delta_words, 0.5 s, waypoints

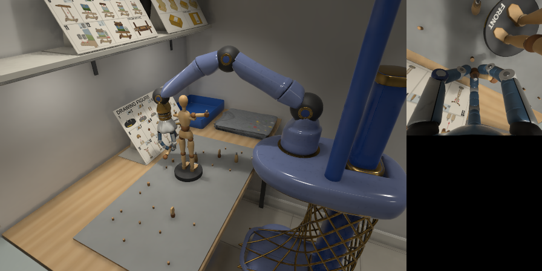R -169 617 961, 8 100 -5, -41 -1 -91, 15, tips 0 -16 146, 14 8 146, -12 7 146. Base. Camera 1514, -1 50 87, 100 3 0

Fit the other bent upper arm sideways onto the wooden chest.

R right 2 up 169 near 1 ccw 34 tipleft 1 close 14t500510496i489493494m511494494 B500500500
